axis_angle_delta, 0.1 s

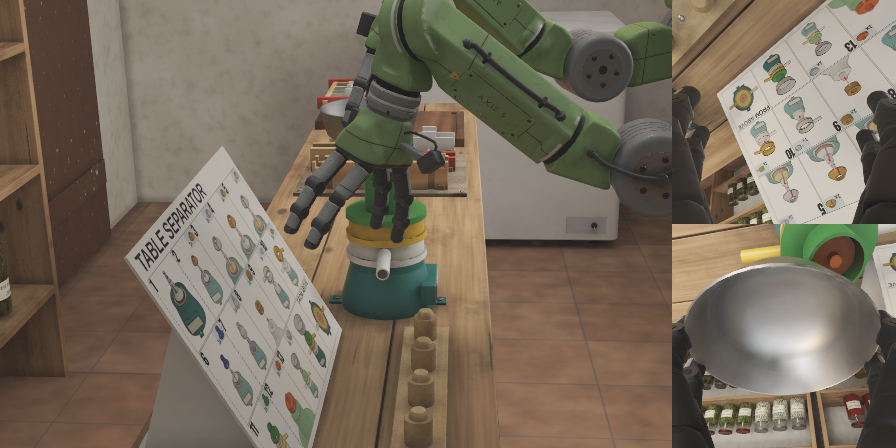R 537 -114 270, 30 -4 -95, 14 99 0, 126, tips 18 -73 146, 18 74 146, -18 76 145, -18 -77 145. L 549 199 199, 34 0 -94, 61 76 22, 126, tips 18 74 147, 18 -74 146, -18 -74 146, -18 74 146. Base. Camera 444 1362 594, 10 -94 -32, -100 -9 -3

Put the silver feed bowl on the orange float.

right position: -1.5 4.4 0.8; rotation: 0.00 0.01 1.00 5.0; gripper: 11.6; thumb: 0.0 0.7 0.2; index: 0.0 -1.2 0.4; middle: 0.0 -1.9 0.6; ring: 0.0 2.1 0.6
left position: 0.0 0.0 0.0; thumb: 0.0 -0.1 0.0; index: 0.0 0.0 0.0; middle: 0.0 0.0 0.0; ring: 0.0 0.0 0.0
base: 0.0 0.0 0.0
